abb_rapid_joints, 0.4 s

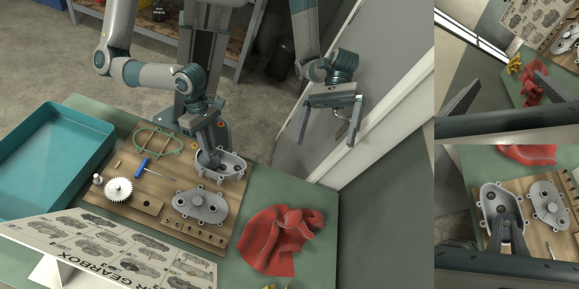R joints 29 14 -47 109 -151 88 9, 575 18 69, 33 35 -88, 72 -69 0, 16. L joints 8 27 4 128 38 -63 132, 643 289 268, 88 -32 -36, -48 -55 -68, 128. Torso joints 814. Base. Camera 1041 -102 757, -58 17 -79, 4 98 18
T_ROB_R: MoveAbsJ [29.3,14.4,-46.5,108.7,-150.7,87.6,9.1], vmax, fine, tool0;
T_ROB_R: g_MoveTo 16.4;
T_ROB_L: MoveAbsJ [7.8,26.8,3.7,128.0,37.9,-63.3,131.6], vmax, fine, tool0;
T_ROB_L: g_MoveTo 128.0;
Set_torso [814.5];
Set_base [0.0,0.0,0.0];

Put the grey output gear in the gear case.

T_ROB_R: g_MoveTo 32.4;
Set_base [0.2,0.0,0.0];
